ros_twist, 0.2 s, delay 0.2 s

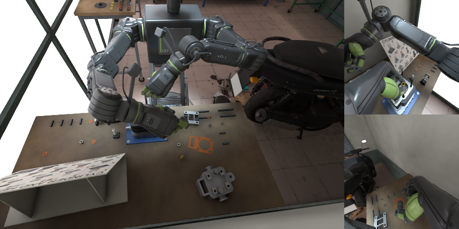R 584 -44 1073, -49 55 -67, 73 69 3, 12, tips 18 28 106, 17 66 108, 6 44 74, -10 40 66, -22 39 60. L 446 -150 1045, -28 -50 -82, -87 50 -1, 1, tips 15 -34 124, 16 -55 126, 7 -45 63, -10 -42 56, -22 -41 51. Base. Camera 856 -108 1498, -55 9 -83, 11 99 3

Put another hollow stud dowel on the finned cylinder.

right_twist: {linear: {x: 0.000, y: 0.000, z: 0.000}, angular: {x: 0.00, y: 0.00, z: 0.00}}
right_gripper: {position: 0.011}
right_thumb: {thumb_x: 0.000, thumb_y: 0.000, thumb_z: 0.000}
right_index: {index_x: 0.000, index_y: 0.000, index_z: 0.000}
right_middle: {middle_x: 0.000, middle_y: 0.000, middle_z: 0.000}
right_ring: {ring_x: 0.000, ring_y: 0.000, ring_z: 0.000}
right_little: {little_x: 0.000, little_y: 0.000, little_z: 0.000}
left_twist: {linear: {x: 0.000, y: 0.000, z: -0.025}, angular: {x: 0.00, y: 0.00, z: 0.00}}
left_gripper: {position: 0.000}
left_thumb: {thumb_x: 0.000, thumb_y: 0.000, thumb_z: 0.000}
left_index: {index_x: 0.000, index_y: 0.000, index_z: 0.000}
left_middle: {middle_x: 0.000, middle_y: 0.000, middle_z: 0.000}
left_ring: {ring_x: 0.000, ring_y: 0.000, ring_z: 0.000}
left_little: {little_x: 0.000, little_y: 0.000, little_z: 0.000}
cmd_vel: {linear: {x: 0.000, y: 0.000}, angular: {z: 0.00}}
